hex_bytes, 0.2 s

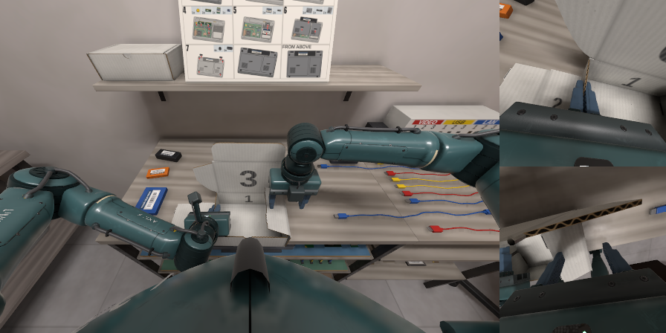R 102 400 254, 0 100 0, 100 0 -1, 72. L -108 472 282, 1 59 81, 100 -2 1, 2. Base. Head 0 45. Camera 1314, 0 71 71, 100 0 0

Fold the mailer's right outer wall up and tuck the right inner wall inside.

7FE7AF8DD80080080058180380080580C8017FBFFF800800800800800
